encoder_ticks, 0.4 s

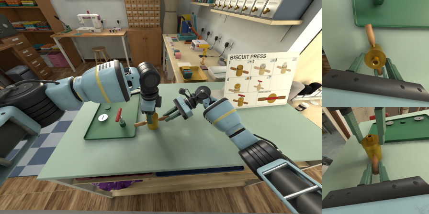R joints 79 16 -40 67 -81 87 -76, 554 -24 42, -28 83 -48, 95 32 0, 19. L joints 117 18 -87 87 87 -92 -29, 532 47 81, 0 0 -100, 99 -14 0, 59. Torso joints 368. Base. Camera 209 1 471, 70 1 -71, 1 -100 0
2950,2227,1598,2816,1125,3040,1188,19,3374,2248,1056,3041,3036,1005,1722,59,368,0,0,2048

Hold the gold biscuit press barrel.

2950,2227,1598,2815,1126,3041,1187,7,3380,2244,1048,3034,3045,1007,1168,49,368,0,0,2048
